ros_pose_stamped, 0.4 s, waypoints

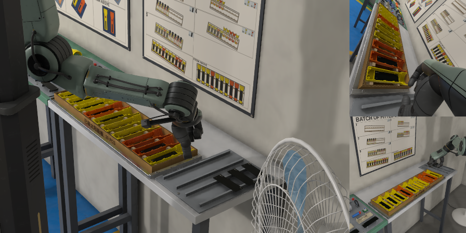R 257 -365 52, 13 -18 -97, 92 38 5, 16, tips 22 32 129, 23 81 131, 8 52 90, -13 49 80. Base. Camera -1048 -806 870, 83 31 -46, 36 -93 2
pose: {position: {x: 0.2574, y: -0.3654, z: 0.0521}, orientation: {x: 0.556, y: 0.824, z: -0.040, w: 0.105}}
gripper: {position: 0.0157}
thumb: {thumb_x: 0.0222, thumb_y: 0.0318, thumb_z: 0.1288}
index: {index_x: 0.0228, index_y: 0.0808, index_z: 0.1308}
middle: {middle_x: 0.0081, middle_y: 0.0524, middle_z: 0.0897}
ring: {ring_x: -0.0133, ring_y: 0.0488, ring_z: 0.0796}
base: {forward: 0.0000, left: 0.0000, turn_left: 0.000}

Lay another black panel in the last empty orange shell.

pose: {position: {x: 0.2203, y: -0.4618, z: 0.0500}, orientation: {x: 0.775, y: 0.629, z: -0.016, w: 0.060}}
gripper: {position: 0.0158}
thumb: {thumb_x: 0.0223, thumb_y: 0.0319, thumb_z: 0.1288}
index: {index_x: 0.0225, index_y: 0.0807, index_z: 0.1307}
middle: {middle_x: 0.0081, middle_y: 0.0525, middle_z: 0.0899}
ring: {ring_x: -0.0133, ring_y: 0.0489, ring_z: 0.0790}
base: {forward: -0.0001, left: 0.0000, turn_left: 0.000}
